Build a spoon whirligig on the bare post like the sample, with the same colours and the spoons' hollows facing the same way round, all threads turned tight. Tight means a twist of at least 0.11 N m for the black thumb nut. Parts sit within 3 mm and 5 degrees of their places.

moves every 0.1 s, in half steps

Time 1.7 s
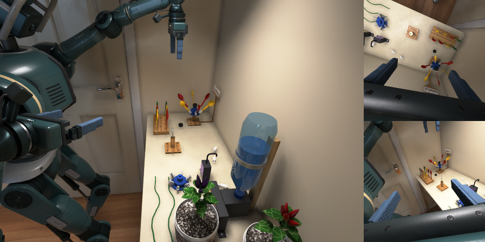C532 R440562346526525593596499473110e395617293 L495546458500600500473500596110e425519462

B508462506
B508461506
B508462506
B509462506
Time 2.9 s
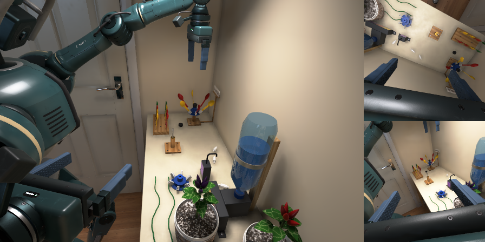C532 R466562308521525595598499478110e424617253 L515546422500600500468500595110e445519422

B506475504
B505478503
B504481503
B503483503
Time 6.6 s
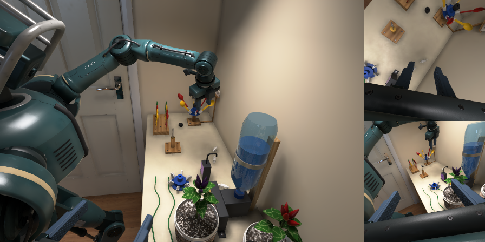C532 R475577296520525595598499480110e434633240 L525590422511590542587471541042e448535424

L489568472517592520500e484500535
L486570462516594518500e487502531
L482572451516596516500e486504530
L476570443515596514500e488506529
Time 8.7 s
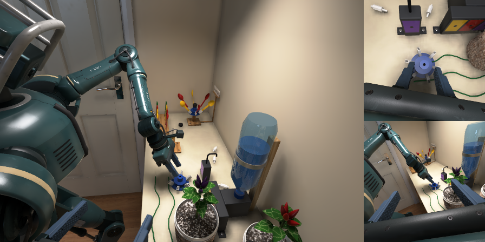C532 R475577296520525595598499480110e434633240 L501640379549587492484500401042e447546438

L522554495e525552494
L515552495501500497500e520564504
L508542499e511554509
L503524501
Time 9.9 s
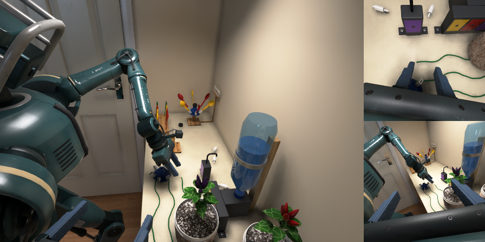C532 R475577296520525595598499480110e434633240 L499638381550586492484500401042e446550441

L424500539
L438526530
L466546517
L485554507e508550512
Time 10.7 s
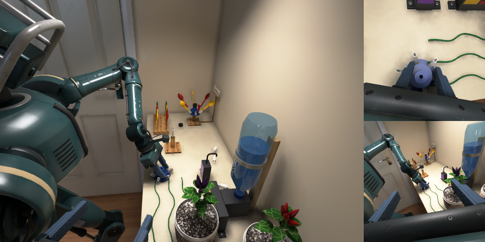C532 R475577296520525595598499480110e434633240 L488650387549587492484500401042e442560451

L500502500501500502500
hold
hold
L500476500
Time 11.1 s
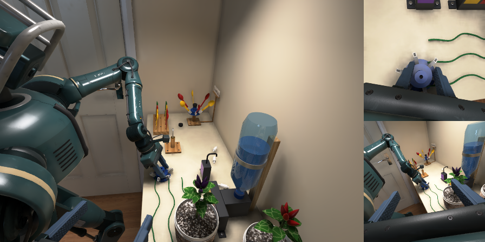C532 R475577296520525595598499480110e434633240 L488649387549587493484501401042e442560451

L498452501
L490448503
L483462507499500498500
L486502509
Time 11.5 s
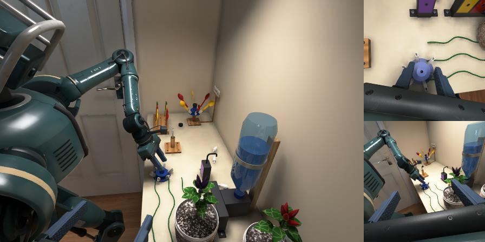C532 R475577296520525595598499480110e434633240 L485640388550586492484500401042e438553452

L492540507
L497552503
L500544500
L499526498
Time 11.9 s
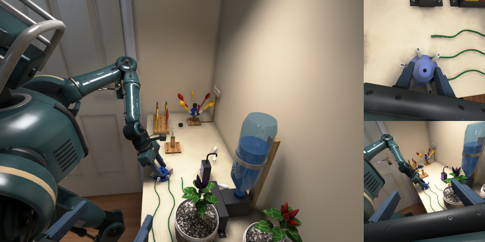C532 R475577296520525595598499480110e434633240 L485649388549587492484500401042e440560453

hold
hold
hold
L498506501498500501470
hold
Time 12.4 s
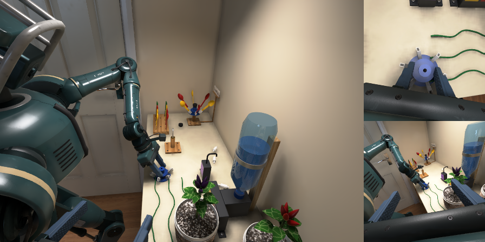C532 R475577296520525595598499480110e434633240 L485650388550586492484500401037e440561453

hold
hold
hold
hold
L501492502501498502500
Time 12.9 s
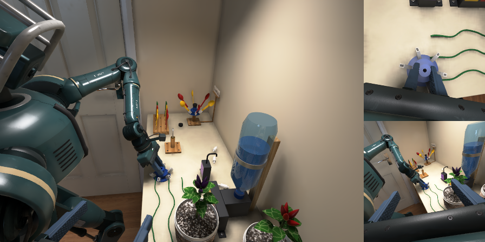C532 R475577296520525595598499480110e434633240 L485650388550586492484500401022e439561453

L501466502
L504438513500496500500
L505424536500488500500
L509422560500480500500
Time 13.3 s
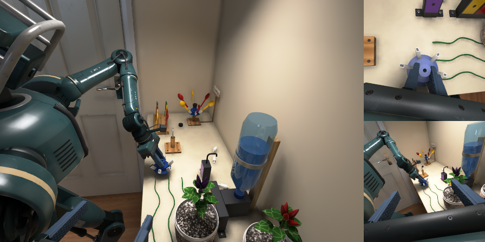C532 R475577296520525595598499480110e434633240 L485638392550586495489500401022e434552455

L510426577500476500500e426474544
L510428585500474500500e422488546
L511428587500474500500
L510436577500476500500
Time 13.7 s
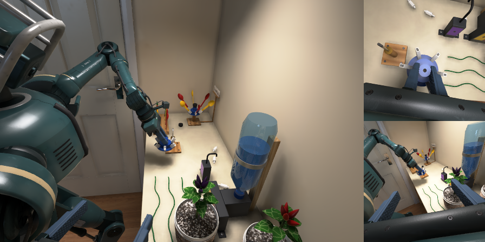C532 R475577296520525595598499480110e434633240 L487624408550586502505500400022e417547464

L508450558500482500500
L506470538500488500500
L503486516
hold
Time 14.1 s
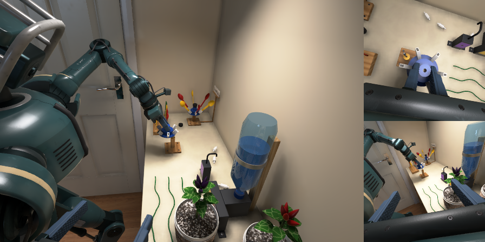C532 R475577296520525595598499480110e434633240 L489615419550586508517499401022e411545466

hold
hold
L505502517
L513500536502500499500
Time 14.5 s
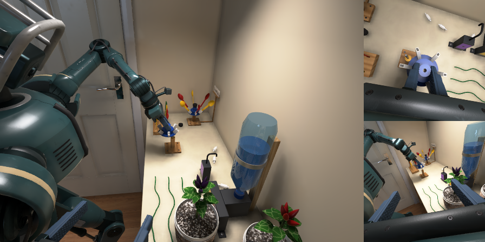C532 R475577296520525595598499480110e434633240 L490615422550586508517500401022e410546466

L518500551e478524517
L523500558e477532520
L518504551
L513508536
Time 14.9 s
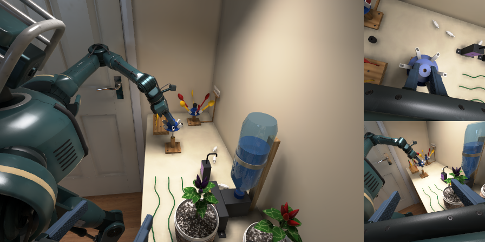C532 R475577296520525595598499480110e434633240 L494615433550586509517500401022e406551470

L507514517
L501516504
L500518500
L500518500
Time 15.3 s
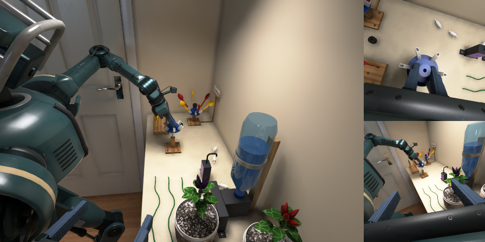C532 R475577296520525595598499480110e434633240 L494619434550586509517500401022e406552470

L500512500
hold
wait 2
L500502500
L500504500
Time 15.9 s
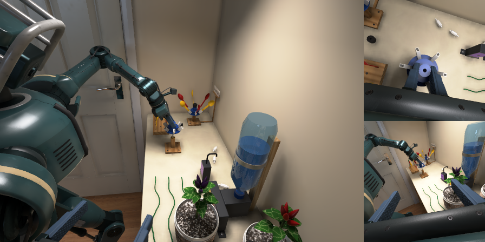C532 R475577296520525595598499480110e434633240 L494620434550586509517500401022e407553470

L500510500
L500514500
L500510500
L500504500
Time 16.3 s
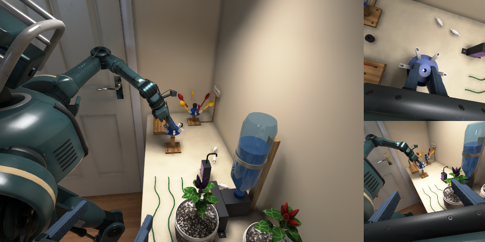C532 R475577296520525595598499480110e434633240 L494622434550586509517500401022e407554470

hold
hold
L500520500
L500538500
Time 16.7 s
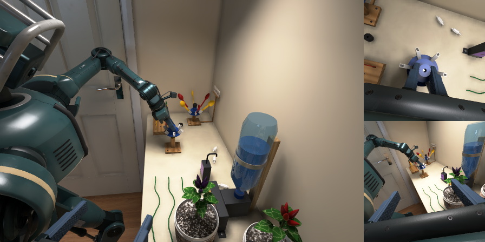C532 R475577296520525595598499480110e434633240 L494626434550586509517500401022e408555470

L500542500e506532506
L500536500500500500520
L498522501
hold
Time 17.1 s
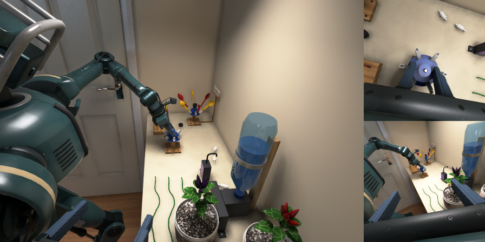C532 R475577296520525595598499480110e434633240 L494632434550586509517500401041e409560471

L500502500
hold
L500502500
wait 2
L491474499
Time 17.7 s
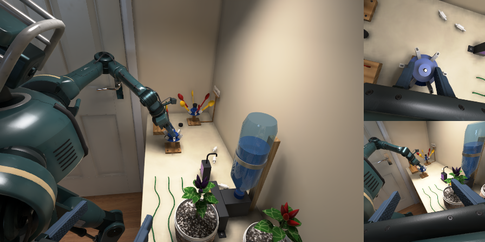C532 R475577296520525595598499480110e434633240 L494631434550586509517500401042e409560471

L488448502500496500497
L506440519505478496500
L529448539508460493500
L548466552510448493500
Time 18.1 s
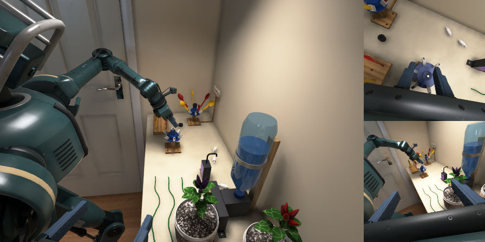C532 R475577296520525595598499480110e434633240 L497619440549584523537503407039e409556470

L554482556513442494500e568478468
L550496558515442493500e571486465
L542506558514442491500e568498464
L527520559514442491500
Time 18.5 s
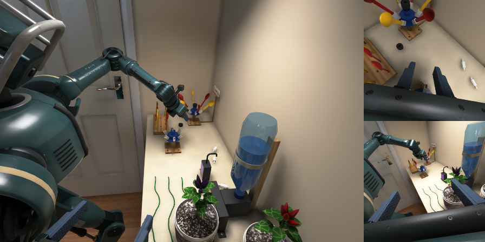C532 R475577296520525595598499480110e434633240 L507619452537578550574508433039e424553463

L517530560514442491500
L505544557512442492500
L497554558514442491500
L493558557514442491500
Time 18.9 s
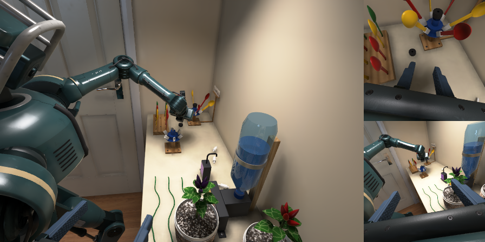C532 R475577296520525595598499480110e434633240 L508628464518571568594508467039e436560457

L490560554512442492500
L489558552512442492500e548552460
L490556549513444494500
L492546540511456494500
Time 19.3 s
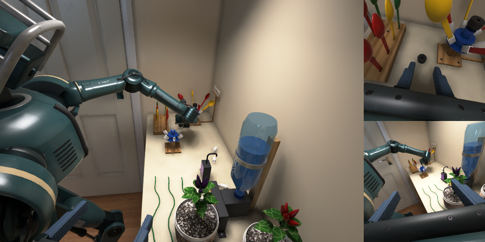C532 R475577296520525595598499480110e434633240 L506642476486563576599503516039e446572448

L493536530509468495500
L497516516505482496500
hold
L501500502
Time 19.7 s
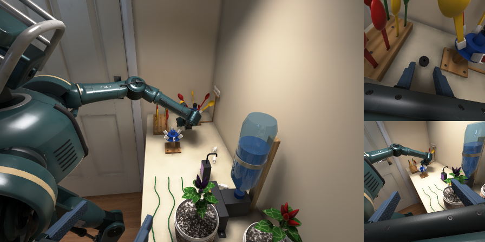C532 R475577296520525595598499480110e434633240 L505646479478561576596500528039e450579443

hold
L499504504
L495518518
L490534535
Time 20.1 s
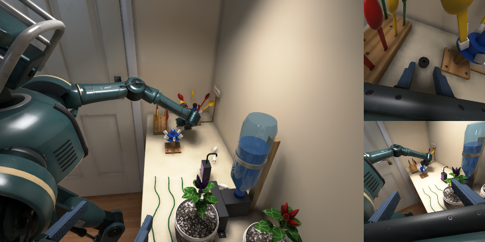C532 R475577296520525595598499480110e434633240 L504649482478561576596500527039e449580444

L488540542
L489534537
L494520521
L498506507
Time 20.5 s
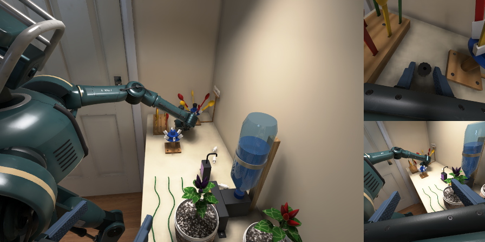C532 R475577296520525595598499480110e434633240 L503654488478561576596500527039e448585444

hold
hold
L501502502500500500483
hold
hold
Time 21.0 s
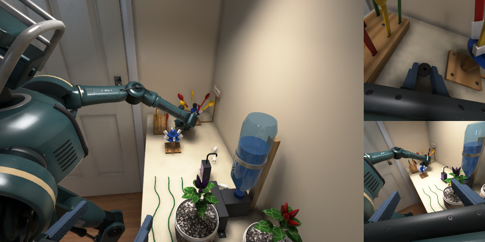C532 R475577296520525595598499480110e434633240 L503654488478561576596500527026e448585444

hold
hold
L498502501500502500494
L500492494
L505474482
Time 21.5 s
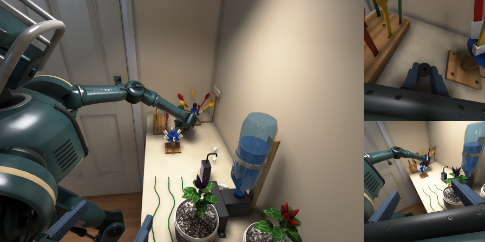C532 R475577296520525595598499480110e434633240 L503654488479561576596500526026e448585445

L509450470500506500500
L505434463498518501500
L499426463498530501500
L496422461500538500500
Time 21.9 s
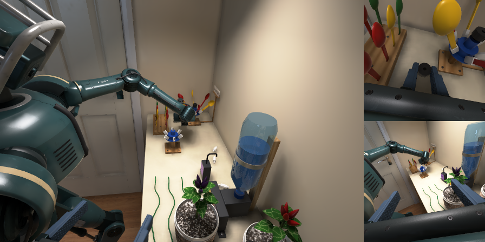C532 R475577296520525595598499480110e434633240 L504640480490562578599500513026e443573451

L494422454500544500500
L491430446500546500500
L489444438500546500500
L488460428501546502500
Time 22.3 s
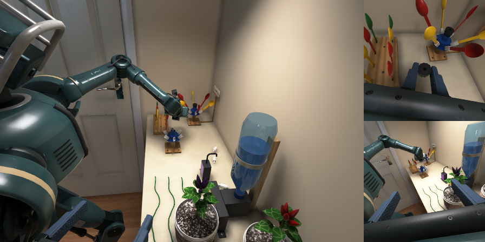C532 R475577296520525595598499480110e434633240 L501624467520561576597500475026e432560459

L485474419501546502500e469466514
L482484409500546500500e479472507
L479490406498544501500
L479492408498544501500
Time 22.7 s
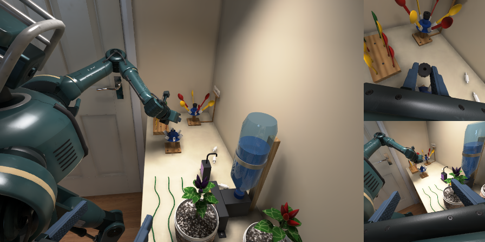C532 R475577296520525595598499480110e434633240 L497620447545562565582500443026e427554461

L482492418500540500500
L485494433500532500500
L491498459500520500500
L497500484
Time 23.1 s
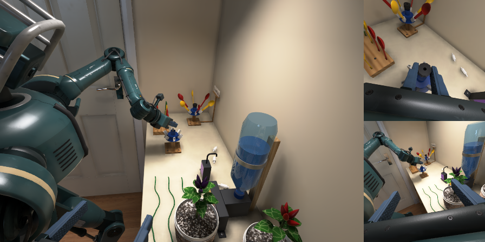C532 R475577296520525595598499480110e434633240 L494619435557561554569500428026e426553462

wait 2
L500500500
L500502500
L499512498
L499522498
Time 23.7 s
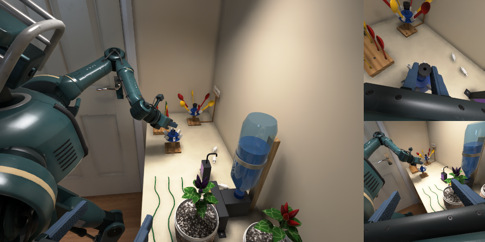C532 R475577296520525595598499480110e434633240 L494620435557561554569500428026e426553462

L500524500
L500524500
L500514500
hold
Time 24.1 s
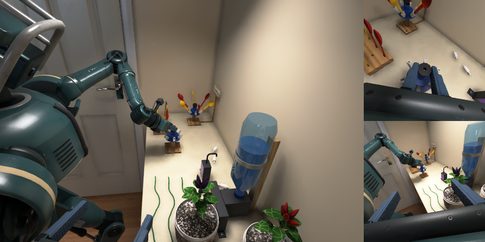C532 R475577296520525595598499480110e434633240 L494624435557561555569500428026e428556461

hold
L500504500500500500512
hold
hold
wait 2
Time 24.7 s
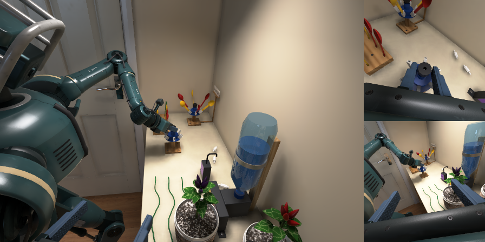C532 R475577296520525595598499480110e434633240 L494625434557561555569500428036e428556461

hold
hold
hold
L500500500486486488500
L500500500458458467500e488522514
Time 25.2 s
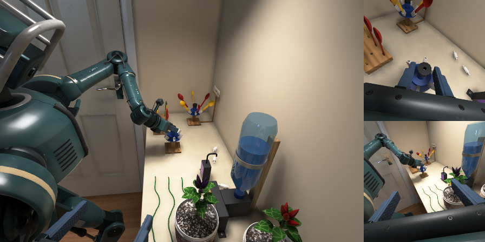C532 R475577296520525595598499480110e434633240 L494625434557561554570498429038e428557462

L500500500439438454500
L500500500434430450500
L500502500432428452500
L500502500432426457500e483530514
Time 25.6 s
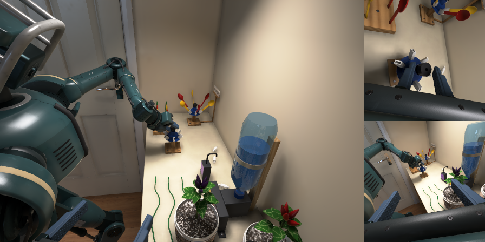C532 R475577296520525595598499480110e434633240 L494625434553567551582444487038e424565466

L500500500432422463500
L503500501431420467500
L503502501432416471500
L501504502434412477500
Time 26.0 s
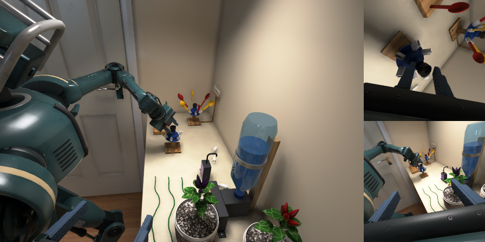C532 R475577296520525595598499480110e434633240 L494625435543580542551440562038e421571468

L500504500436408485500e498514501
L500502500438406490500
L501500497443402493500
L499502498451400497500
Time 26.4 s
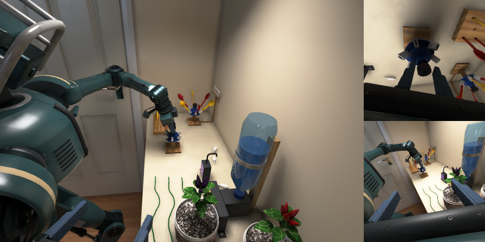C532 R475577296520525595598499480110e434633240 L494626435526593525485478596038e421575468

L497504497456398499500e511506494
L497502497461396502500
L499500498468394504500
L497502499475392506500
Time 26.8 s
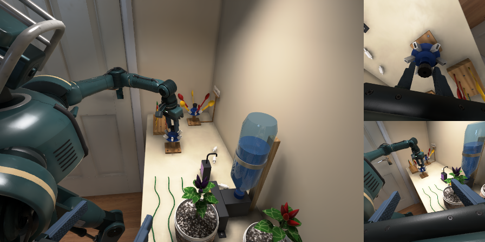C532 R475577296520525595598499480110e434633240 L494626434510599510420503559038e423577467

L497502499480392504500
L499502498485392505500e509500495
L500502500489394506500
L500500500493394504500
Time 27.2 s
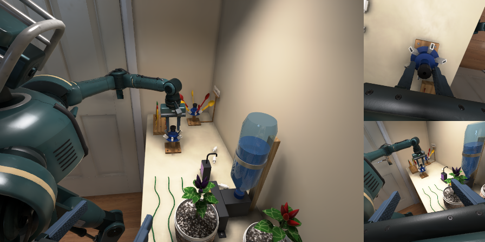C532 R475577296520525595598499480110e434633240 L493627434502600502400502491038e425578466

L500500500496416501500
L500500500498460501500
L500500500500490500500
hold
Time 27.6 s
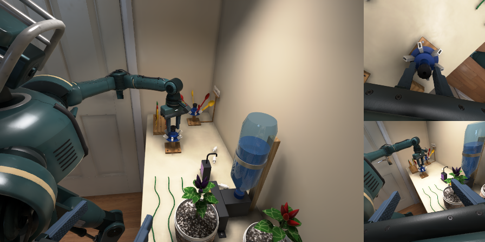C532 R475577296520525595598499480110e434633240 L493627434500600500416500446038e425579465

hold
L501500502
L501498504500500500484
hold
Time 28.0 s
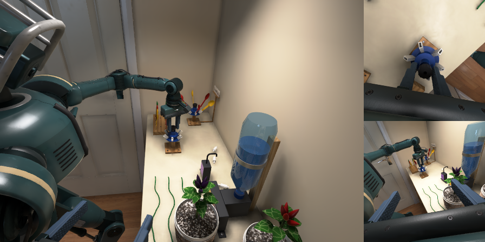C532 R475577296520525595598499480110e434633240 L493626434500600500416500446029e425579465

hold
hold
L503500503501508497500
L503500503501550497494
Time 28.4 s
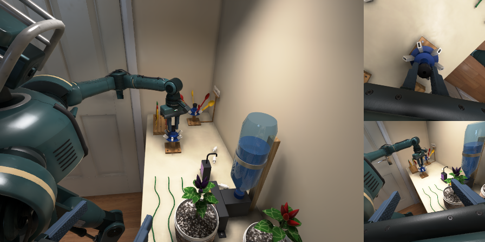C532 R475577296520525595598499480110e434633240 L493626434500600500415500448026e425579465

L503500503500592500500
L503500503500612500500e500496500
L503500503499618498500
L503500503499616498500
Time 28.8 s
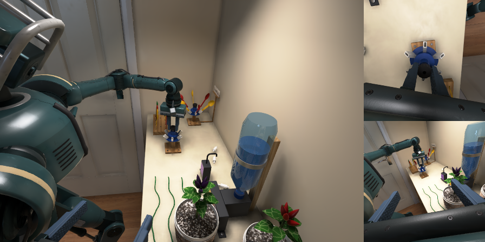C532 R475577296520525595598499480110e434633241 L493626434500600500406500533026e425579465

L503500503502618499500e502496499
L503500503502618499500
L503500503500618500500
L503500503500618500500e500496500
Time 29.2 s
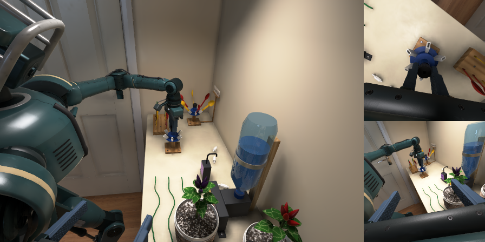C532 R475577296520525595598499480110e434633240 L493626434500600500456500590026e425579465

L503500503499616498500
L503500503499620498500
L503500503502618499500e502496499
L503500503502618499500
